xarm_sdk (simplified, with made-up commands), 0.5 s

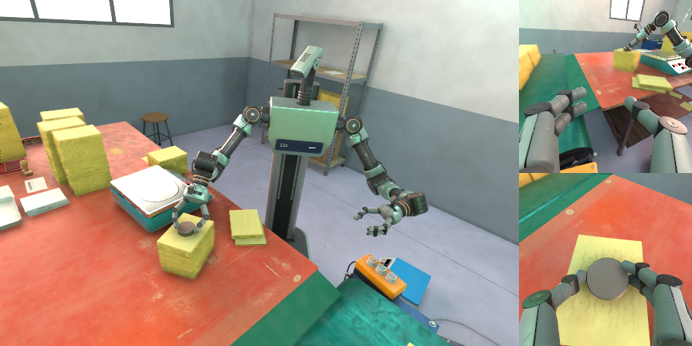R 644 -421 938, 67 -16 -72, -15 -99 8, 52, tips 0 -35 144, 12 29 146, -12 39 147. L 575 209 957, 35 -91 -24, -93 -36 0, 54, tips 0 36 146, 12 -35 146, -12 -35 147. Camera 1373 -211 1591, -87 2 -50, -2 100 9
right.set_servo_cartesian([644.3, -421.1, 937.5, 173.8, -43.4, -4.5])
right.set_gripper_position(350)
right.move_thumb(0.0, -34.9, 144.4)
right.move_index(11.5, 29.3, 146.0)
right.move_middle(-11.5, 39.0, 146.6)
left.set_servo_cartesian([574.7, 209.5, 957.2, -178.9, -76.4, -70.1])
left.set_gripper_position(362)
left.move_thumb(0.0, 35.9, 145.7)
left.move_index(11.5, -35.0, 146.4)
left.move_middle(-11.5, -35.0, 146.6)

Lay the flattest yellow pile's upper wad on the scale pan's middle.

right.set_servo_cartesian([644.8, -421.4, 966.9, 174.2, -43.3, -4.7])
right.set_gripper_position(850)
right.move_thumb(0.0, -75.5, 144.3)
right.move_index(11.5, 75.1, 145.1)
right.move_middle(-11.5, 75.5, 144.6)
left.set_servo_cartesian([574.9, 209.0, 957.4, -178.9, -76.4, -70.1])
left.set_gripper_position(358)
left.move_thumb(0.0, 35.7, 145.7)
left.move_index(11.5, -35.1, 146.5)
left.move_middle(-11.5, -35.1, 146.6)
